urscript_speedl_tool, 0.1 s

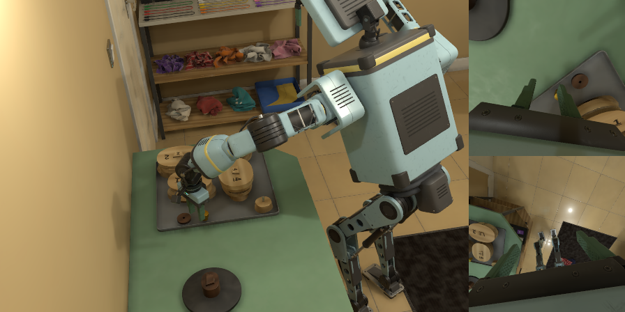R 236 933 2087, 0 100 0, 79 0 61, 110. L -228 1277 1339, 0 100 1, -68 0 74, 42. Base. Camera 1395, -5 61 79, 100 8 0

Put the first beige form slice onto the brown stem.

speedl(in_tool([0.000, 0.000, 0.000, 0.00, 0.00, 0.00]), a=5) # right
rq_move(0) # right
speedl(in_tool([-0.100, 0.217, -0.007, 0.02, 0.03, 0.91]), a=5) # left
rq_move(157) # left
set_base([0.000, 0.000, 0.00])
